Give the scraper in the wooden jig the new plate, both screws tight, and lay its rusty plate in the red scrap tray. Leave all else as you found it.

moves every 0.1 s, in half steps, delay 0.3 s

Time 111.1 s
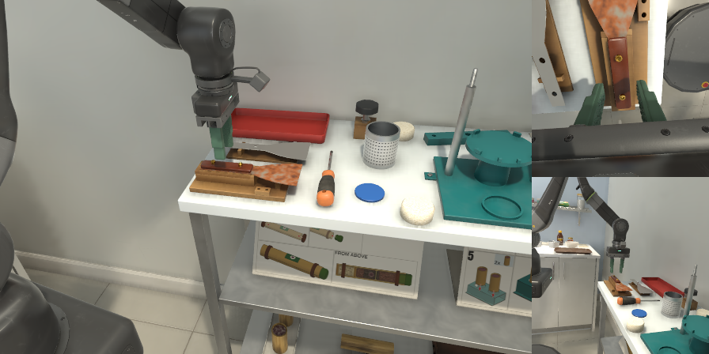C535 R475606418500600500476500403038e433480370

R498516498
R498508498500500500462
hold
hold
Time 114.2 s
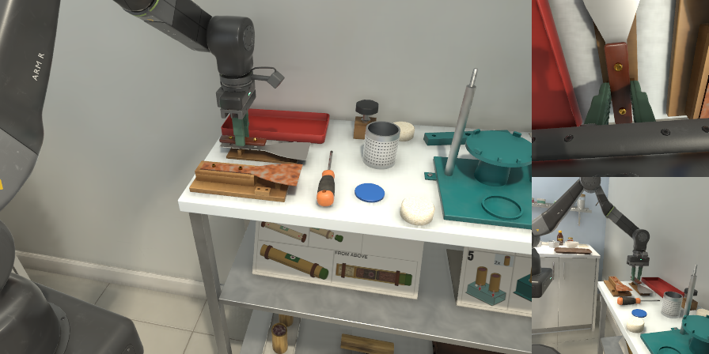C535 R482617446500600500476500403023e440497391

hold
hold
hold
hold
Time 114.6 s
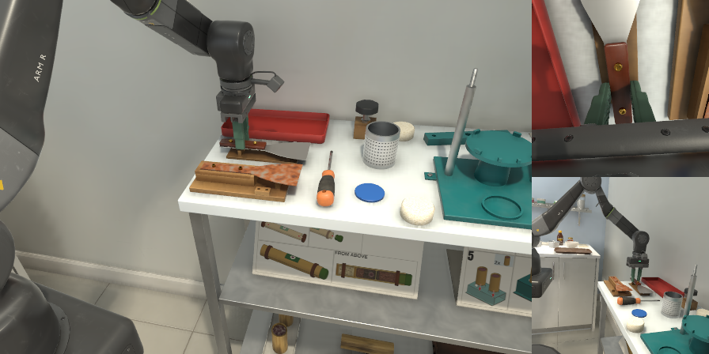C535 R482618446500600500476500403023e440498391

R500482500
R500462498500500500529
R502448490
R506448477
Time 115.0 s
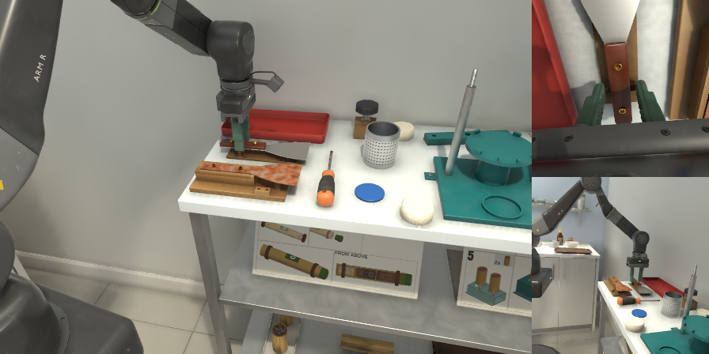C535 R482617446500600500476500403037e440497391

R515466454
R523486429
R529496408
R533498398
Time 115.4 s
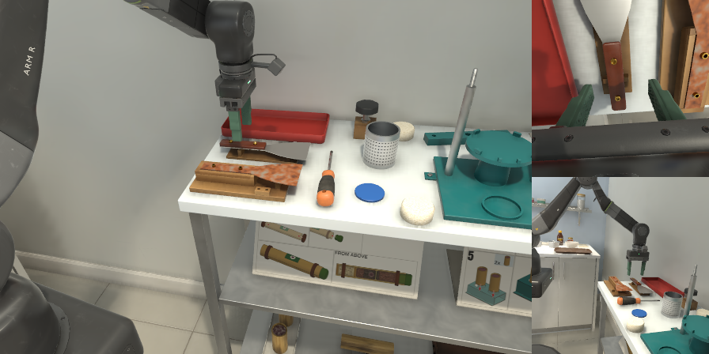C535 R483608443500600500476500403066e439492386

R530502406
R524508423
R515524450
R507540473
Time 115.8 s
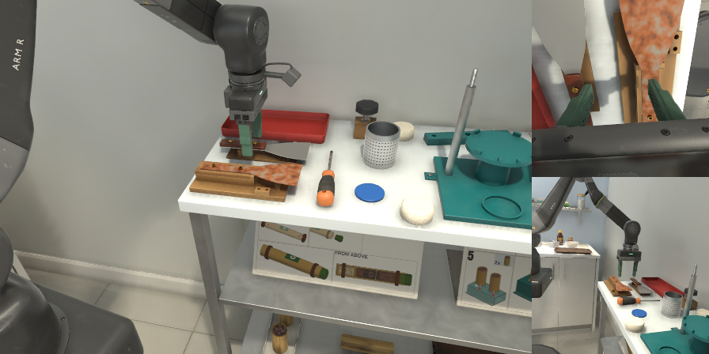C535 R489607423500600500476500403066e441486376

R502542488
R499532496
R498520498
R498508498500500498460
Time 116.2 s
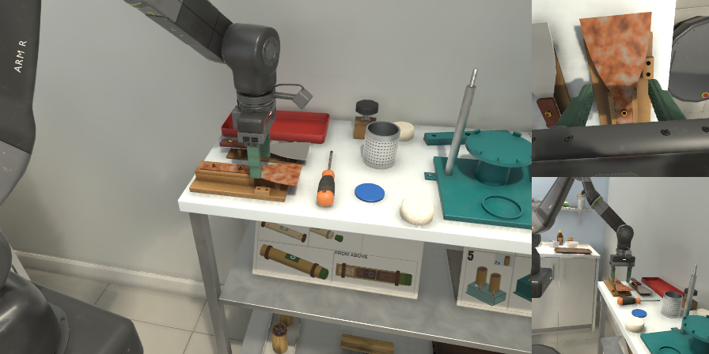C535 R493614414499600500476500403066e445486373

R498500500500500498460
R498498500500500500460
hold
hold
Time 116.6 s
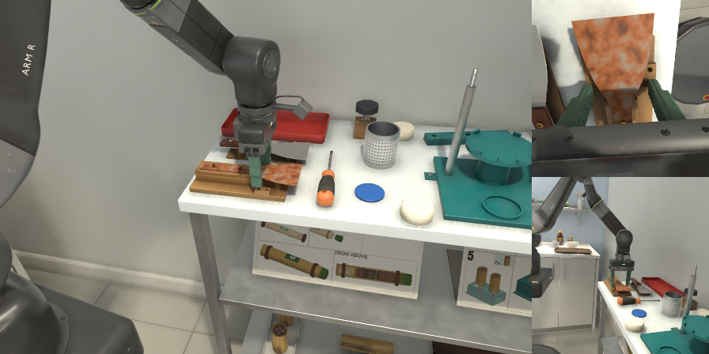C535 R493618414500600500476500403066e447488376

R498498500500500500460
R498498500500500500490
R498498498500500500490
R498498498500500500490
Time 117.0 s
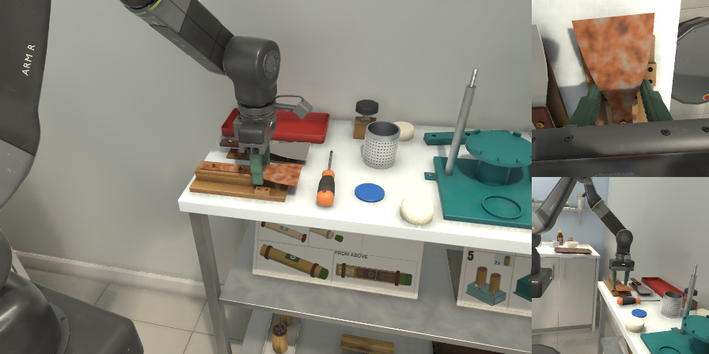C535 R493618414500600500476500403047e447488376

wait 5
R498490500
R498478500
R500464500
R501458504
R504458523
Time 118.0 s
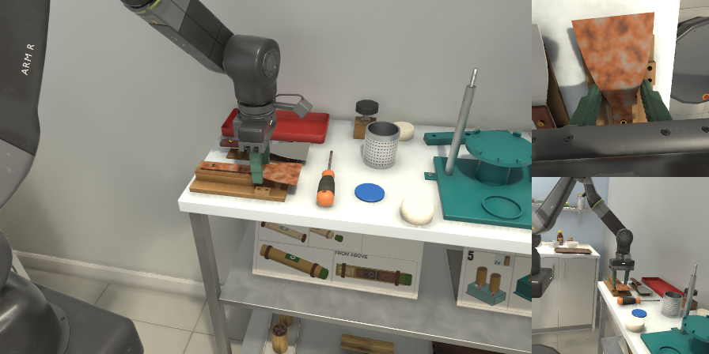C535 R493617414500600499476499403047e447488375

R507462540
R508476542
R508490534
R505496517
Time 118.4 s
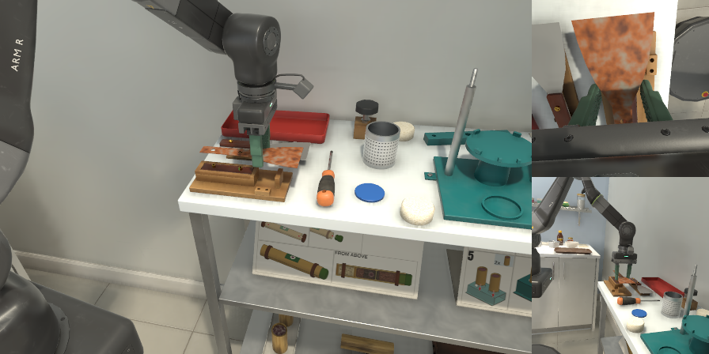C535 R493608418500600500476500403047e444485372

hold
hold
R498498500
R499498504
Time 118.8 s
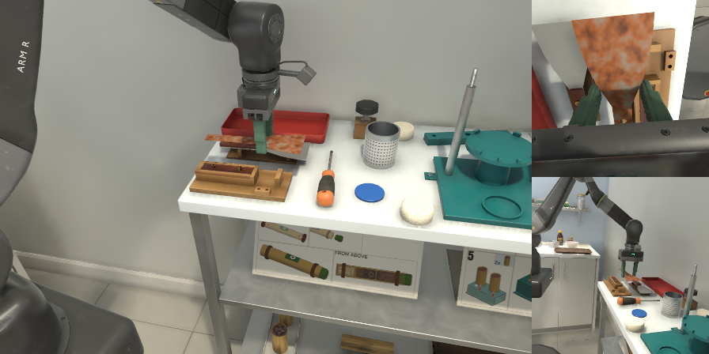C535 R495606424500600499476499403047e445487375

R503498519
R509500540
R515500572
R523500598
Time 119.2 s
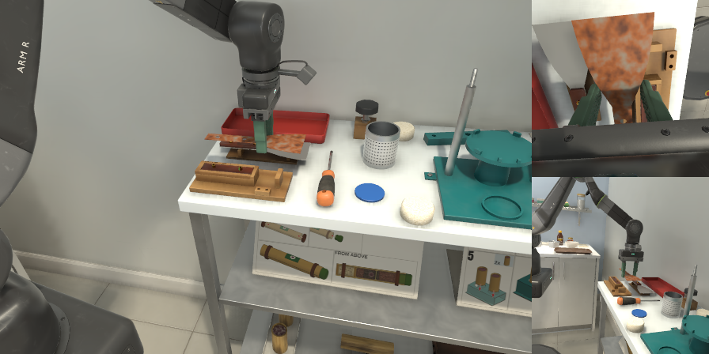C535 R495606424500600499476499403047e445487375

R526502613
R529502619
R528502621
R526504615502498498500
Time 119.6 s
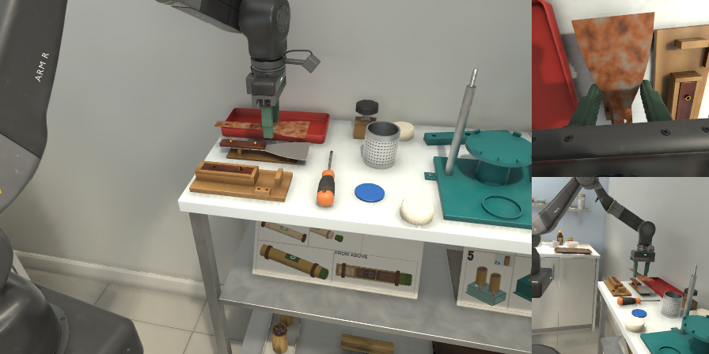C535 R499606442500600499476499403047e447494384

R520520591
R515540562
R509556530
R502562509502500500500
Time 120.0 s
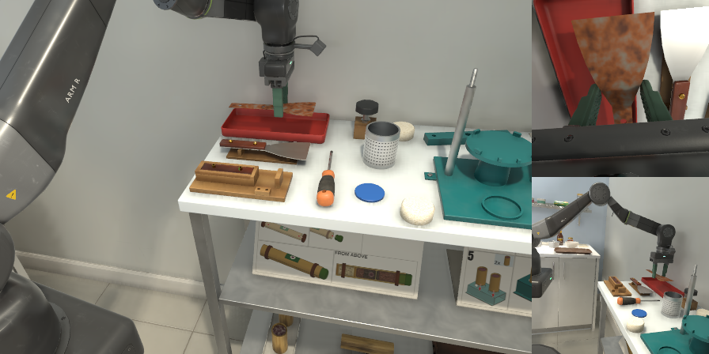C535 R505608468500600499477499403047e451512399

R498548500
R498530498
R498514498
R498506498500500500510
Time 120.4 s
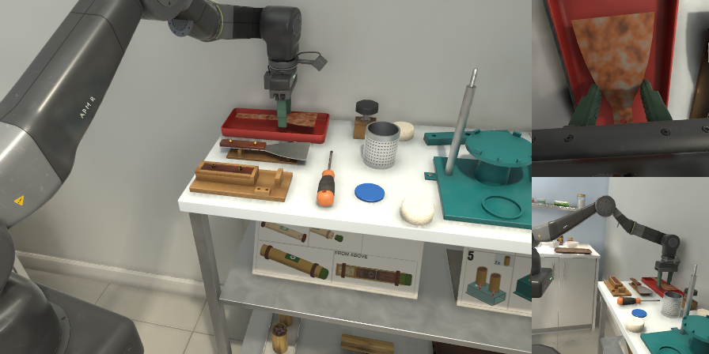C535 R507620474500600500477500403047e454525406

R498500498500500500509
hold
hold
hold
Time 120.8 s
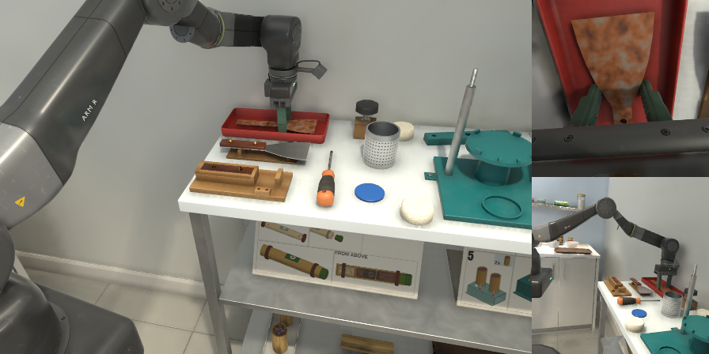C535 R507624474500600500477500403047e454527407

hold
R498480498
R498460498
R497440495
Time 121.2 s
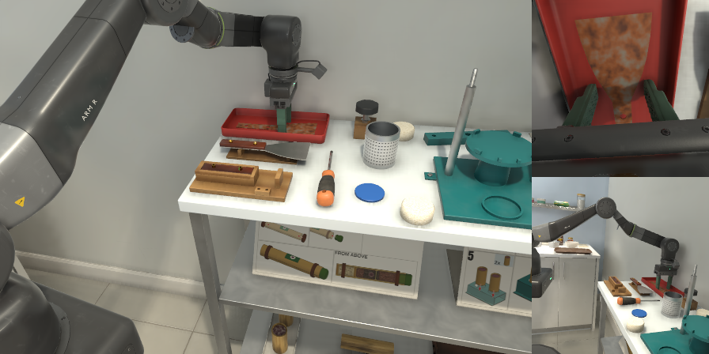C535 R507624474500600500477500403056e454527407

R492432488500500500483
R479444470
R464464451
R448482429
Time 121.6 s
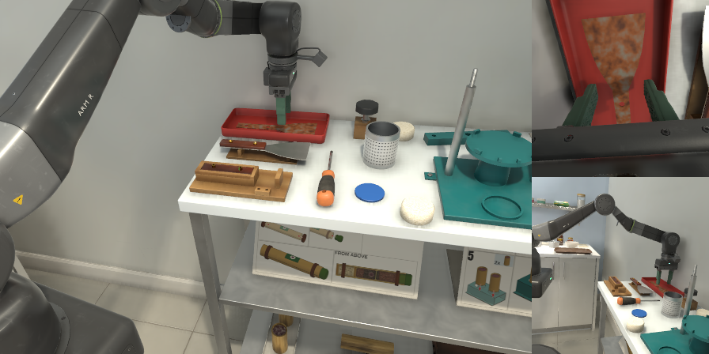C535 R507614473500600500477500403056e453523405

R438492415
R439498413500502500500
R447498423
R462500442
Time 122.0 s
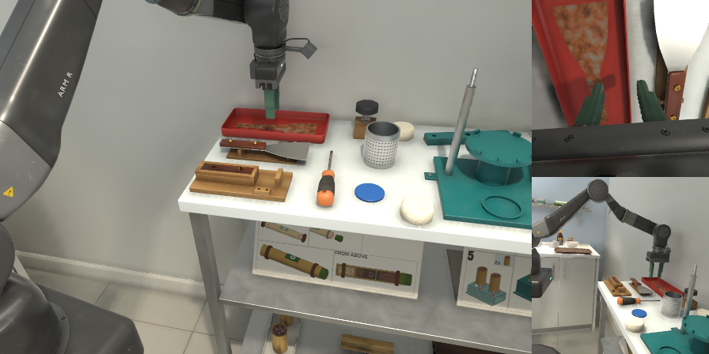C535 R498608461500600500477500403039e448508397

R475500461
R485500481
hold
R498498498
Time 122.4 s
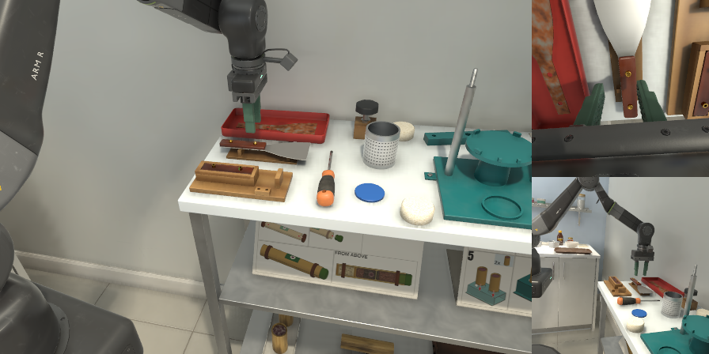C535 R488608446500600500476501403039e442495388

hold
R500500498
R500516500
R498532500
R498538498
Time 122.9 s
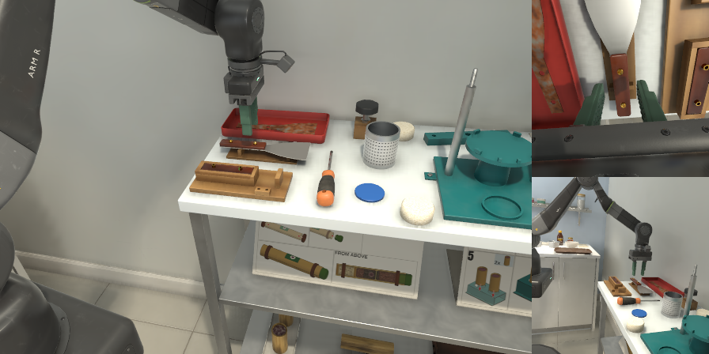C535 R487608445500600500476500403039e441493386

R498538498
R498532498
R498524498
R498514498
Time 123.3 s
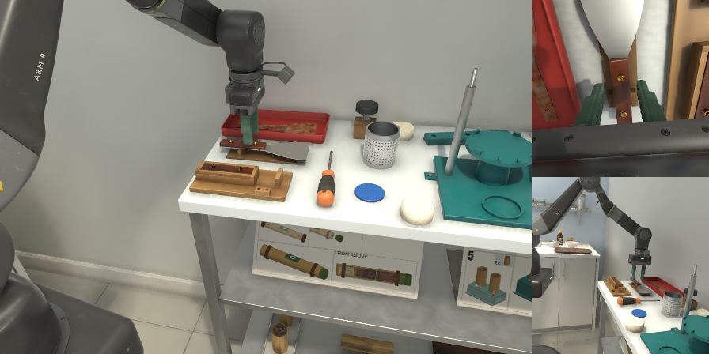C535 R487615445500600500476500403039e442496389

R500506498500500500461
R500500500
hold
hold
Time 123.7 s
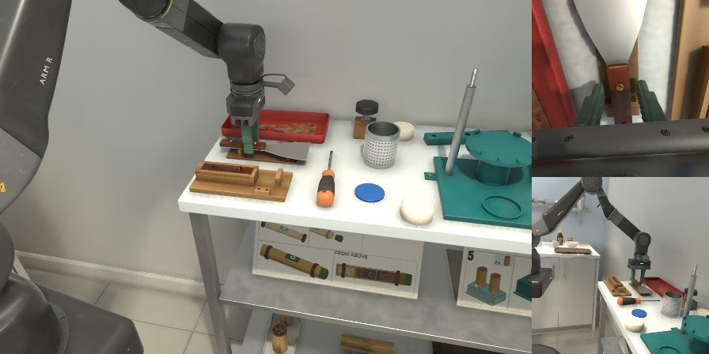C535 R487620445500600500476500403039e443499391

hold
hold
hold
hold
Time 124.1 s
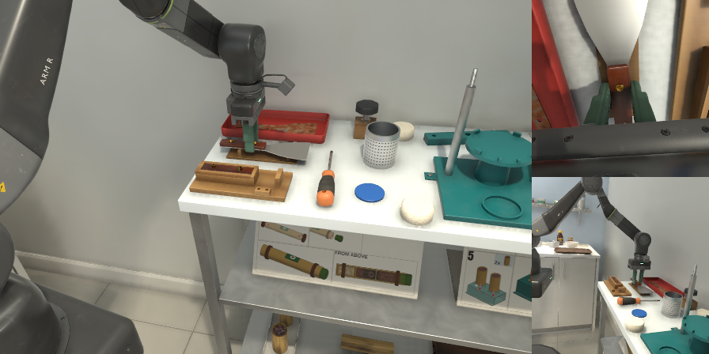C535 R487620445500600500476500403024e443499391

R498478498
R497456493
R494448479
R490454457
R483470426
R475488402
